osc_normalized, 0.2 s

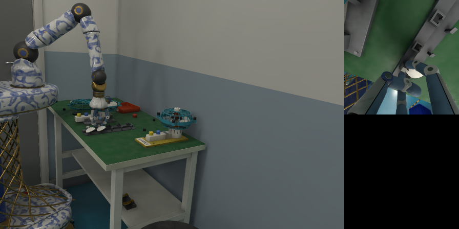R 261 -306 39, 0 0 -100, -35 -94 0, 28, tips 0 28 102, 17 9 147, -17 10 147. Base. Camera -667 -1376 509, 81 53 -27, 57 -82 9

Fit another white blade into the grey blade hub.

[0.000, 0.000, 0.000, 0.000, 0.000, 0.000, 0.72, 0.000, 0.000, 0.000, -0.027, -0.014, -0.009, 0.024, -0.014, -0.009, 0.000, 0.000, 0.000]
